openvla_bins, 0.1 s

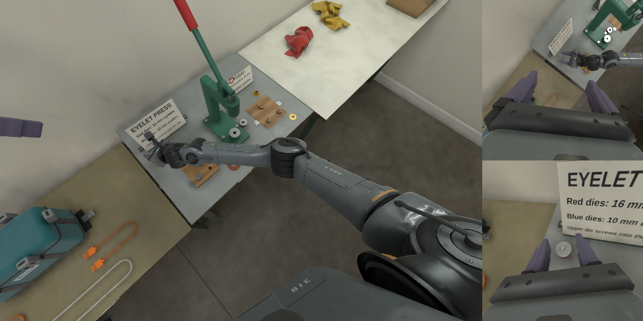R -366 -38 755, -73 -11 67, 43 -84 33, 50. L -416 -70 327, 13 -5 99, 95 28 -12, 94. Base. Camera 749, 0 -36 -93

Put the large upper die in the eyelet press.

126 130 132 128 128 128 135 128 128 128 128 128 128 255 128 128 128
